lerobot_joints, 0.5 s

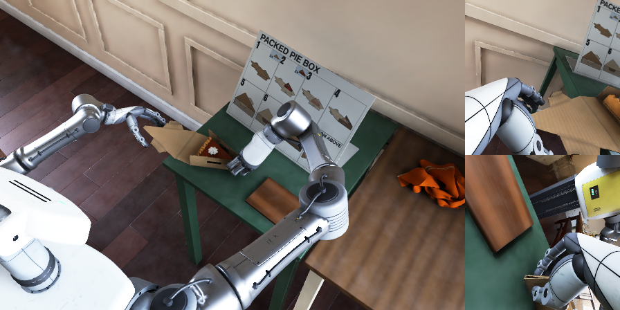R joints 79 46 -92 59 -35 88 17, 638 -126 26, 11 53 -84, -99 17 -2, 17, tips 15 31 133, 24 61 135, 7 69 135, -12 74 133. L joints 25 46 -22 107 70 -54 52, 660 200 -11, -10 -78 -62, -99 3 12, 87, tips 10 0 134, 25 -103 135, 6 -103 135, -11 -103 131. Torso joints 593. Camera -55 -399 1060, 55 24 -80, 42 -91 1
{"right_j1.pos": 78.7, "right_j2.pos": 45.6, "right_j3.pos": -92.0, "right_j4.pos": 59.3, "right_j5.pos": -35.2, "right_j6.pos": 87.9, "right_j7.pos": 16.6, "right_grip.pos": 17, "right_thumb_x.pos": 15.4, "right_thumb_y.pos": 31.1, "right_thumb_z.pos": 133.2, "right_index_x.pos": 24.1, "right_index_y.pos": 60.8, "right_index_z.pos": 134.6, "right_middle_x.pos": 6.8, "right_middle_y.pos": 68.6, "right_middle_z.pos": 134.9, "right_ring_x.pos": -12.0, "right_ring_y.pos": 73.7, "right_ring_z.pos": 132.6, "left_j1.pos": 25.5, "left_j2.pos": 46.0, "left_j3.pos": -21.8, "left_j4.pos": 106.6, "left_j5.pos": 69.9, "left_j6.pos": -53.5, "left_j7.pos": 52.5, "left_grip.pos": 84, "left_thumb_x.pos": 10.3, "left_thumb_y.pos": 0.4, "left_thumb_z.pos": 133.6, "left_index_x.pos": 24.7, "left_index_y.pos": -102.6, "left_index_z.pos": 135.1, "left_middle_x.pos": 6.4, "left_middle_y.pos": -102.7, "left_middle_z.pos": 135.1, "left_ring_x.pos": -11.4, "left_ring_y.pos": -102.8, "left_ring_z.pos": 131.5, "t1.pos": 592.8}

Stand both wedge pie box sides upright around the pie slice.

{"right_j1.pos": 78.7, "right_j2.pos": 45.6, "right_j3.pos": -92.0, "right_j4.pos": 59.2, "right_j5.pos": -35.2, "right_j6.pos": 87.8, "right_j7.pos": 16.6, "right_grip.pos": 2, "right_thumb_x.pos": 15.5, "right_thumb_y.pos": 41.3, "right_thumb_z.pos": 131.2, "right_index_x.pos": 24.1, "right_index_y.pos": 55.8, "right_index_z.pos": 133.6, "right_middle_x.pos": 6.8, "right_middle_y.pos": 66.7, "right_middle_z.pos": 134.2, "right_ring_x.pos": -11.7, "right_ring_y.pos": 71.2, "right_ring_z.pos": 131.0, "left_j1.pos": 25.1, "left_j2.pos": 44.3, "left_j3.pos": -22.6, "left_j4.pos": 109.3, "left_j5.pos": 63.4, "left_j6.pos": -53.9, "left_j7.pos": 59.1, "left_grip.pos": 84, "left_thumb_x.pos": 10.4, "left_thumb_y.pos": 0.8, "left_thumb_z.pos": 133.6, "left_index_x.pos": 24.7, "left_index_y.pos": -102.8, "left_index_z.pos": 135.1, "left_middle_x.pos": 6.4, "left_middle_y.pos": -102.8, "left_middle_z.pos": 135.2, "left_ring_x.pos": -11.4, "left_ring_y.pos": -102.3, "left_ring_z.pos": 131.5, "t1.pos": 592.6}
